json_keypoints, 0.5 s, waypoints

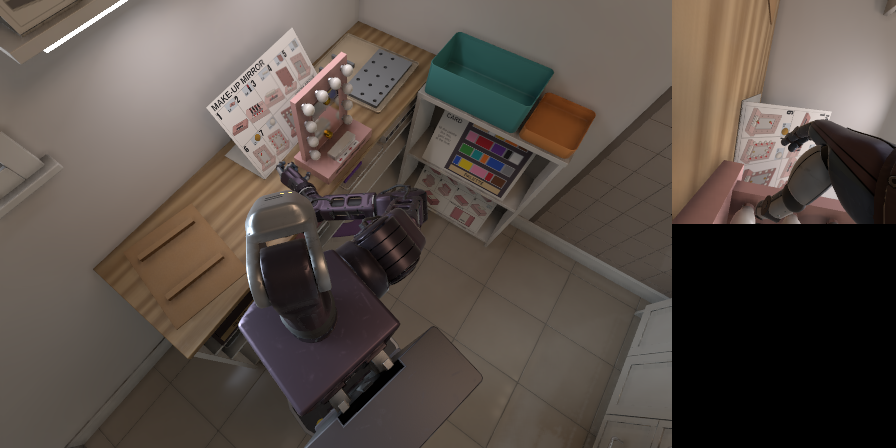R 539 -266 901, 61 -66 -44, 79 56 25, 72, tips 13 -3 104, 20 82 106, 5 82 105, -8 34 56, -18 33 50. Base. Camera -49 16 1817, 35 -25 -90, -64 -76 -4
{"arm": {"points": [466.5, -186.6, 953.8, 503.0, -291.8, 889.5, 575.7, -240.1, 912.1], "thumb": [12.5, -2.6, 104.1], "index": [20.0, 81.9, 105.5], "middle": [4.9, 82.1, 105.2], "ring": [-8.5, 33.6, 55.6], "little": [-17.8, 33.2, 49.8]}, "base": [0.0, 0.0, 0.000]}

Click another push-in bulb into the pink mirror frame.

{"arm": {"points": [435.7, -199.3, 918.7, 450.7, -322.4, 885.0, 532.3, -279.7, 891.4], "thumb": [12.5, -2.7, 104.1], "ring": [-8.5, 33.7, 55.7], "little": [-17.6, 33.2, 49.1]}, "base": [0.0, -0.1, 0.000]}
